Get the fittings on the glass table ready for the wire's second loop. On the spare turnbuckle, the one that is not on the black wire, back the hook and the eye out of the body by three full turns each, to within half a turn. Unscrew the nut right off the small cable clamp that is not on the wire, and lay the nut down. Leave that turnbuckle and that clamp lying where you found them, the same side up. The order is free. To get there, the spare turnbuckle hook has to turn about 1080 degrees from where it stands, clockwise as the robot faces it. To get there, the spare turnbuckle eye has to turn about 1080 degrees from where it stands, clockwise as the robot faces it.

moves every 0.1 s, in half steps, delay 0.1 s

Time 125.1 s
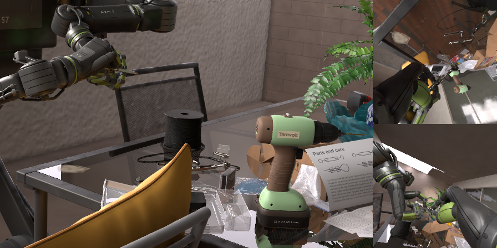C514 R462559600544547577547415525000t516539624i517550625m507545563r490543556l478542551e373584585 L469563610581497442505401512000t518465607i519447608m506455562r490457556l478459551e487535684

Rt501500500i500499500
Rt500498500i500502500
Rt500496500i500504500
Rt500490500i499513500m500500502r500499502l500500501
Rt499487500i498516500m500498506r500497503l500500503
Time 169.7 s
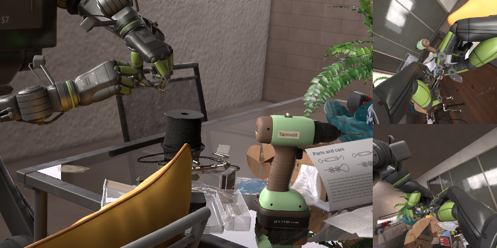C514 R476563588571520567558430459000t516546623i524553625m506548623r490543556l478542551e364590589 L487570598520597515427504569009t517471606i518436607m506457573r490460566l479461559e478552676

Lt500496501i500504501
Lt500495500
hold
Li501505500
Lt500502500i501505500
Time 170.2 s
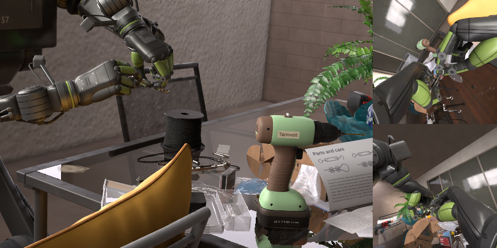C514 R476563588571520567558430459000t517546623i524553625m506548623r490543556l478542551e364590589 L487570598520597515427504569004t517467607i518440608m506457574r490460566l479461560e478552676

Lt500502499i500502499
Lt500498498i500502497m500500498r500500498l500500498
Lt500495497i500502497m500500497r500500497l501500497
Lt501495498i501504498m500500497
Lm500500497r500500497l501499497
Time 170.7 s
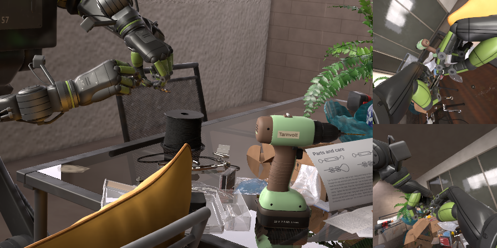C514 R476563588571520567558430459000t517546623i524553625m506548623r490543556l478542551e364590589 L487570598520597515427504569003t517467605i518441607m507457571r490460563l479461557e478552676

Lt501497499m500500497r500500497
Lm500500497l500500498
Lm500500497r500500497l500500498
hold
Lm500500497r500499497l500499498
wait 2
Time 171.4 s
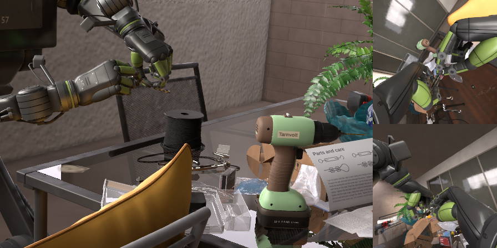C514 R476563588571520567558430459000t517546623i524553625m506548623r490543556l478542551e364590589 L487570598520597515427504569003t518466606i519441608m507457565r490459558l479459553e478552676

Lm500499498r500499498l500499498
hold
hold
Lm500499499r499498499
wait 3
Rt500505498i499496499m500499500
Rt500499500i500499500m500499500
Rt500498500i500502500m500502500
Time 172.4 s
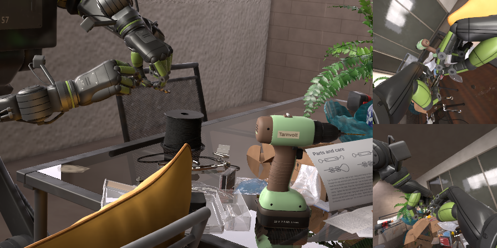C514 R476563588571520567558430459000t517545623i524554626m506548623r490543556l478542551e364590589 L487570598520597515427504569004t518466606i519441608m507455562r490457556l478459551e478552676

Rt500496500i500504500m500505500
Rt499489501i500512500m501513501r500499502l500499501
Rt499486501i500515499m500515502r501497503l500500503
Rt498487501m500513502r500499505l500499503
Rt499492501i500503500r500499503l501498506
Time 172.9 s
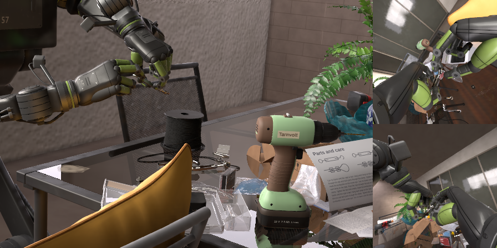C514 R476563588571520568558430459019t516532624i524568625m506563624r490541559l478541554e364590589 L487570598520597515427504569004t518466606i519441608m507455562r490457556l478459551e478552676

Ri500498500m500503501r500501505
Rr500499505l500500503
Rt500499500i500498500r500499505l500500502
hold
R500504496
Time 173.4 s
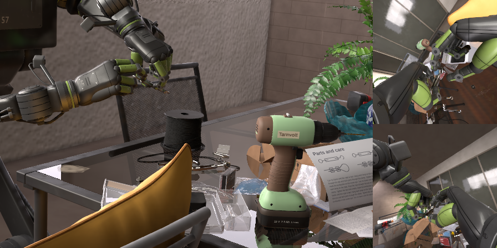C514 R476563588571520568558430459024t515528624i524566625m506566625r490540566l478539559e364590589 L487570598520597515427504569004t518466606i519441608m507455562r490457556l478459551e478552676

R493502488501500502500l501500501
R485500481
R480498477
R479496475
R480496477
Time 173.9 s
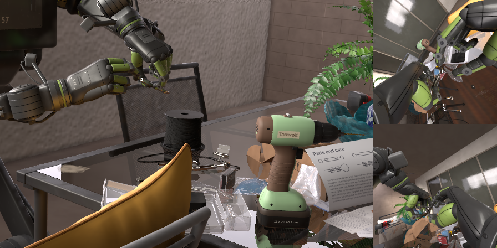C514 R471562583571520568559430459024t515527624i524566625m506566625r490540566l479539560e360589587 L487570598520597515427504569004t518466606i519441608m507455562r490457556l478459551e478552676

R486498483
R495502491
R503504496
hold
hold
Rt500499500i500502500
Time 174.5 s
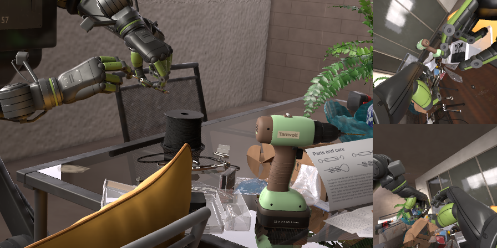C514 R469561581571520568559430459024t515527624i524566625m506566625r490540566l479539560e359589586 L487570598520597515427504569004t518466606i519441608m507455562r490457556l478459551e478552676

Rt500491502i499512503m499492494
Rt499477502i497526502m499481478
Rt500469500i494532499m499479462
Rt500470497i495527496m499486462
hold
Ri496506498m501499490
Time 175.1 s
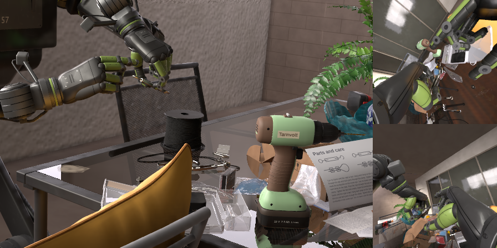C514 R469561581571520568559430459064t515494625i519602625m505543584r490540566l479539560e359589586 L487570598520597515427504569004t518466606i519441608m507455562r490457556l478459551e478552676

Rm501500494
Rm501500495
Rt500514501i499489501m501501496 L507504501
Rt500515501 L517504507e514494517
Ri499487500 L533508514502508504500e523490531
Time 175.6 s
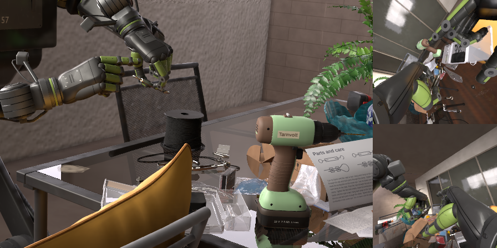C514 R469561581571520568559430459060t515496625i515599625m507543574r490540566l479539560e359589586 L487570598520597515427504569004t518466606i519441608m507455562r490457556l478459551e479551677

Rt500508495i500487490 L549512523508520507500
R502504495t500510488i500486484 L558520527514530508500
R492506486t501511483i501489484 L561524524515538508500
R489508481497490506500t501509486i501491491 L560528522514542508500
R492512481494474519500t501512492i501490497 L560528522510544510500
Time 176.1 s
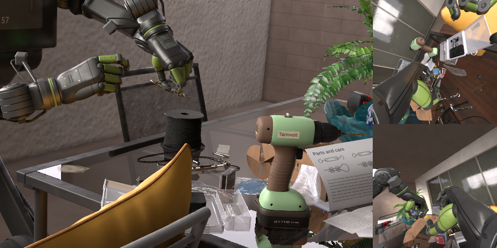C514 R467562579570521568560430460032t516514611i516578609m507544574r490540566l479539560e358587584 L501574605519596520447493584004t518466606i519441608m507455562r490457556l478459551e485550688

R500512484493466529500t501510498i502488500 L563532523507544510500
R507514487491464537500t501511499i501488500 L567538523503546505500
R511516494486466542500t501507500i501495500 L568542524497544504500
R515516499482472546500t501505500i501495500 L568542524494542501500
R517518502480478547500t500505500 L568542524489538497500
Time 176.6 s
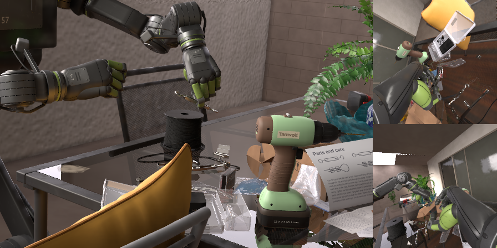C514 R466566578536545582587451488010t517529606i518563608m507544574r490540566l479539560e366571568 L517583612520597516486487598004t518466606i519441608m507455562r490457556l478459551e488551697

R518518504477486546500t499498500i500498499 L567548523486534492500
R519518506473492547500t500500498i501494497m500500498r500500498l500500498 L566550521484528488500
R520518507469498549500t501502500i500499500m499500500r500500499l500499500 L563552520484522484500
R521522509468506545500t501504500 L562556518483516477500
R522522511466514541500t500501500i499501501m500500501r500500501l500500501 L560560515484512475500
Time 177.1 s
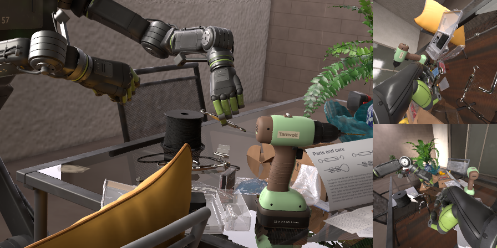C514 R469571580502571570600494503005t518531606i519558607m506544573r490540565l479539559e377555562 L535596618532595496512500599004t518466606i519441608m507455562r490457556l478459551e486557704

R521522514465520537500t500504498i500496498m500500499r500500499l500501499 L558562510486506471500
R522522515463524532500t500501500i500501500m500500501r500500501l500501500e509460488 L554566507490502469500
R520524516462528526500m500500501e509464491 L549570503494500472500
R520526516460532519500r500500501 L546572497497498477500
R519528517460536515500 L536562492499498485500
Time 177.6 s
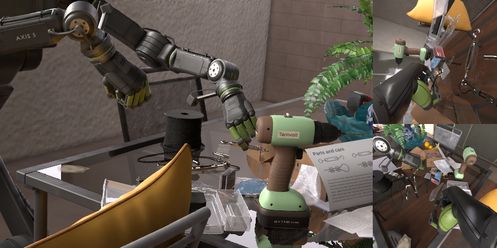C514 R474578583490591539594522474003t518534606i518560607m506544574r490540566l478539559e384546561 L550614620556581486516506599004t518466606i519441608m507455562r490457556l478459551e482564703

R519528517462538509500 L527546490
R519530519462538502500 L518532490
R520534521461538496500 L512526493
R520538521463536491500 L511522494
R521544523468534488500 L509518495
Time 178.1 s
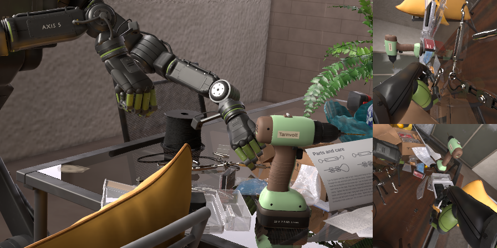C514 R478586587496599510580509440003t518534606i518560608m506544575r490540566l478540559e392546566 L553621619559580486516506599004t518466606i519441608m507455562r490457556l478459551e480565697

R518542520478524489500 L509516495
R514534513490510494500 L511516496
R510524506 L511514494
hold
R502504499500500500500
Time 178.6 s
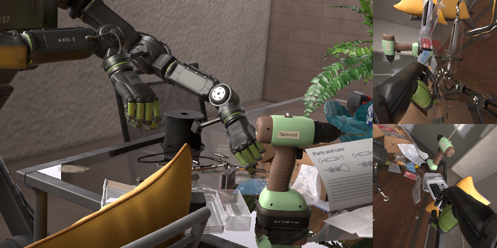C514 R481593591503600497571495429003t518534606i518560608m506544575r490540566l478540559e397551571 L552623619559580486516506599004t518466606i519441608m507455562r490457556l478459551e479565696

hold
hold
hold
Li500503499
Lt500499500i500501500
Lt500501500i500499500
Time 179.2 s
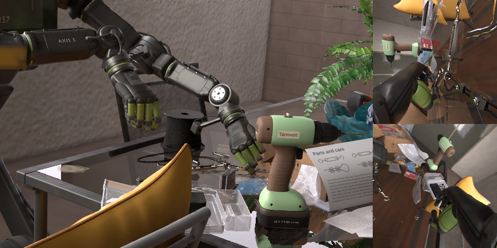C514 R481593591503600496571495429003t518534606i518560608m506544575r490540566l478540559e397551571 L552623619559580486516506599004t518466606i518441608m507455562r490457556l478459551e479565696

R504504498 Lt500504500i500497499
Lt500505500i500495499
Lt499507500i499492500m500501505r500502504l500501504
Lt499504500i499494500m500502507r500501504l500501503
Lt499501500i499497500m500501508r500502507l501502506
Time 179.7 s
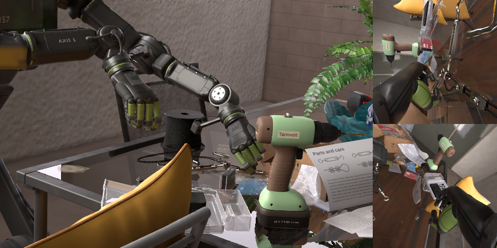C514 R481593591503600496571495429003t518534606i518560608m506544575r490540566l478540559e397551571 L552623619559580486516506599013t518473606i518434608m507456565r490458558l478459553e479565696

Lm500500506r500500504l500500503
Lm500500505r500500504l500500503
Lr500500502l500500502
Lr500500502
hold
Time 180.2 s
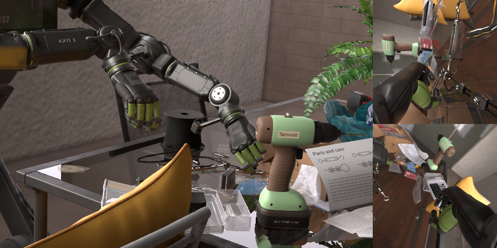C514 R481593591503600496571495429003t518534606i518560608m506544575r490540566l478540559e397551571 L552623619559580486516506599013t517473606i517433607m507457574r490459565l478460558e479565696

Lr500500501l501500501
Lr500501501
L509504495
L509498495r500501501
L510492497
L510486497
L509476495
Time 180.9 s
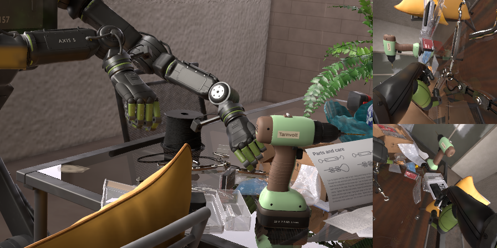C514 R481593591503600496571495429003t518534606i518560608m506544575r490540566l478540559e397551571 L552620620559580486516506599013t517473606i517433607m507457574r490460566l479460559e480565698

L506464499
L498438505
L487414514e525482589
L477402524
L469400531
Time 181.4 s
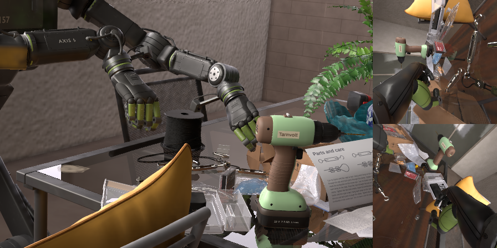C514 R482593591503600496571495429003t518534606i518560608m506544575r490540566l478540559e397551571 L550603622559579486516506599013t517473606i517433607m507457574r490460566l479460559e485561712

L464400533
L461404537
L458412539
L459420538
L468442529
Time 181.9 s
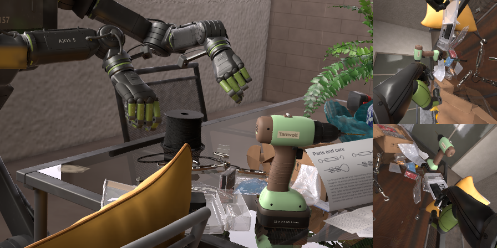C514 R482593591503600496571495429003t518534606i518560608m506544575r490540566l478540559e397551571 L538577633559579486516506599013t517473606i517433607m507457574r490460566l479460559e488554728

L480464518
L492484507
hold
hold
hold
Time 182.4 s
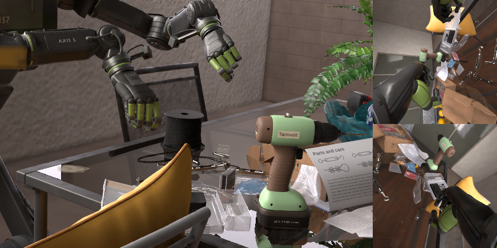C514 R482593591503600496571495429003t518534606i518560608m506544575r490540566l478540559e397551571 L534569637559580486516506599013t517473606i517433607m507457574r490460566l479460559e488552732

hold
hold
L502502495
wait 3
R501508497 L503506496
R501518497e496506493 L503518496e497508520
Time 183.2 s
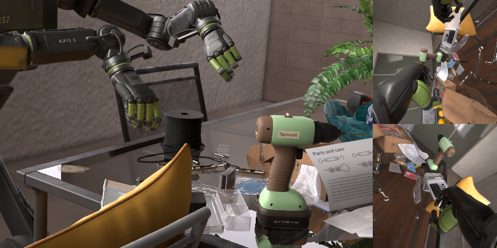C514 R481594591503600496571495429003t518534606i518560608m506544575r490540566l478540559e397551571 L534569637559580486516506599013t517473606i517433607m507457574r490460566l479460559e488552731

R503534496e496522493 L503534496e497524520
R503548496e495538496 L503546496e497536520
R502554499e494544497 L503552496e495540521
R502548499e495540496 L503548496e497538520
R503544496e495538496 L503544496e497538520
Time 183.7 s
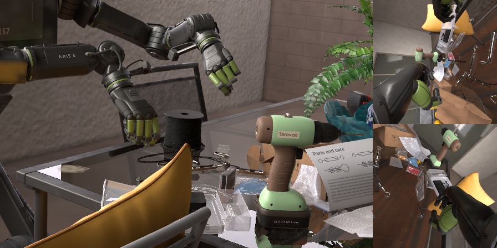C514 R481605591503600496571495429003t518534606i518560608m506544575r490540566l478540559e397561571 L534581636558580486516506599013t517473606i517433607m507457574r490460566l479460559e488562732

R503542496e494538494 L503540496e497536520
R503544496e495540496 L503544496e497538520
R501544497e495540496 L503544496e497538520
R501542497e495538496 L503542496e496536518
R501536497e496532493 L503532496e498532517
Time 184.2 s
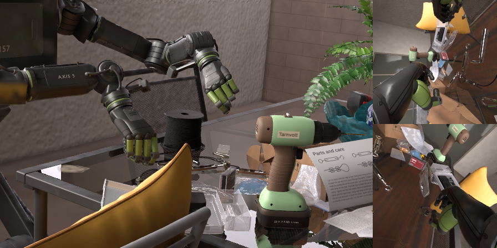C514 R481616591503600496571495429003t518534606i518560608m506544575r490540566l478540559e396572571 L534592636559580486516506599013t517473606i517433607m507457574r490460566l479460559e488573732

R504522498e498522492 L503520496e501522518
hold
hold
hold
R501506497
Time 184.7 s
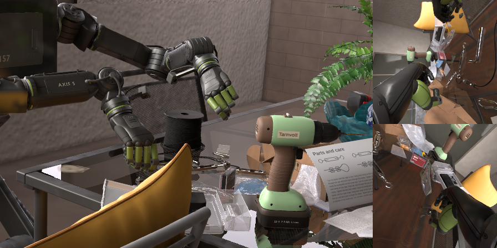C514 R482618591504600496571495429003t518534606i518560608m506544575r490540566l478540559e397575571 L534594636559580486516506599013t517473606i517433607m507457574r490460566l479460559e488576731

hold
R501506497500502500500
R499510498500504500500
R499512498500506500500
R501512497500506500500
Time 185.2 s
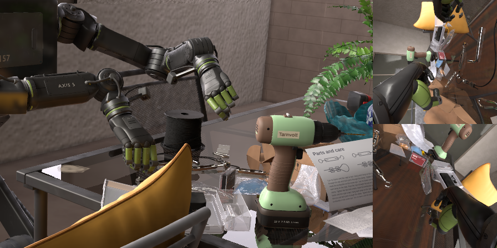C514 R481619591504600496569495427003t518534606i518560608m506544575r490540566l478540559e397576571 L534594636559580486516506599013t517473606i517433607m507457574r490460566l479460559e488576731

R501512497500508500500
R501512497
R502514499501504502500
R504514498
R503512496
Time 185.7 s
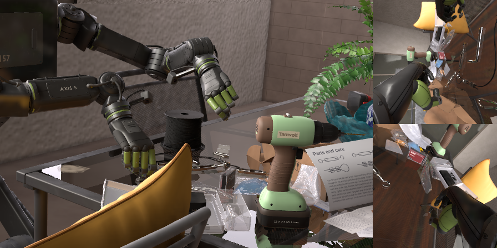C514 R481621591503600496565495424003t518534606i518560608m506544575r490540566l478540559e398577573 L534594636559580486516506599013t517473606i517433607m507457574r490460566l479460559e488576731

R501512497
R501512497
R502510499
R504508498
R503508496
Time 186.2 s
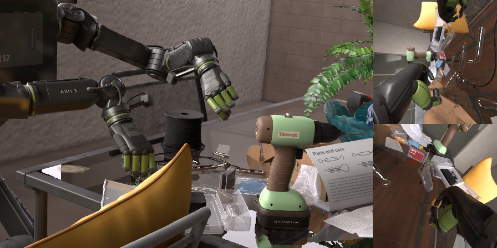C514 R481623591503600496565495424003t518534606i518560608m506544575r490540566l478540559e398578573 L534594636559580486516506599013t517473606i517433607m507457574r490460566l479460559e488576731

hold
hold
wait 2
Rt499499501
R501506497
hold
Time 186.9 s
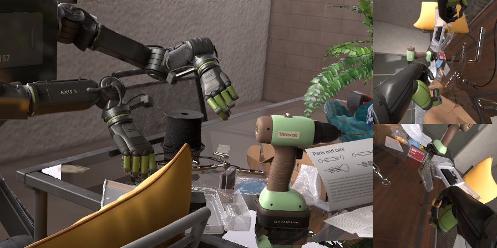C514 R481623591503600496565495424003t517534606i518560608m506544575r490540566l478540559e397578573 L534594636559580486516506599013t517473606i517433607m507457574r490460566l479460559e488576731

hold
R501506497
R501508497
R501510497
hold
Rt500498502
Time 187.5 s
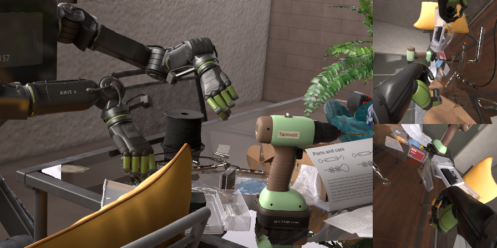C514 R481624591503600496565495424002t517535605i518560608m506544575r490540566l478540559e397578573 L534594636559580486516506599013t517473606i517433607m507457574r490460566l479460559e488576731

hold
hold
R501510497t501497503
R501512497
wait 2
R502508495t500499503i500498500
R502502495t500503501i500495500
R500502496
Rt500503500i500501500
Rt500502500
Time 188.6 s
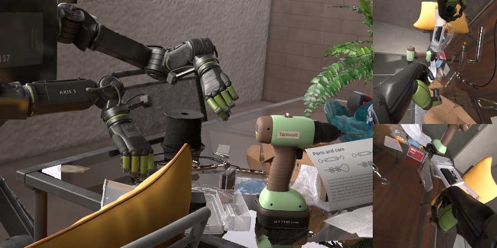C514 R480623591503600496565495424000t518537606i518557608m506544574r490540566l478540559e397578573 L534594636558580486516506599013t517473606i517433607m507457574r490460566l479460559e488576731

Rt500502500
Rt500502500
Rt500503500
R503506496t500504500
R503506496500496500500t500501500
R503506496500478500500t500500499i500497499m500500499r500500499
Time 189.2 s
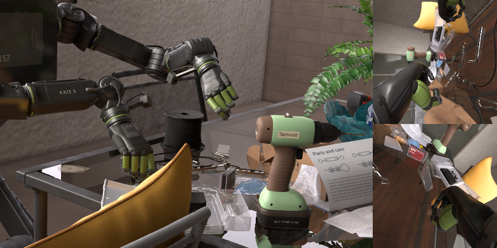C514 R481623591503600496565495425000t518541606i518560608m506544575r490540566l478540559e397578572 L534594636559580486516506599013t517473606i517433607m507457574r490460566l479460559e488576731

R504506498500456500500t500501498i500495498m500500497r500500497l501500498e464486467
R504506498500428500500
R504506498502408499500m500500497r500500497l501500497
R503506496502410499500i500498499m500500497r500500497e453464455
R503506496500418500500m500500497l500500498
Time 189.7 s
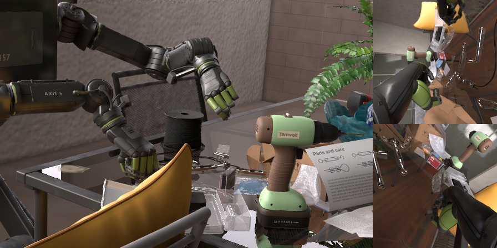C514 R481624591504600498596495473000t517540605i518558607m506544571r490540563l479540557e387572563 L534594636559580486516506599013t517473606i517433607m507457574r490460566l479460559e488576731

R504506498501422502500m500500497r500501498l500501498
R505504497503426501500
R507504496502432499500
R507504496502434499500
R505504497500428500500
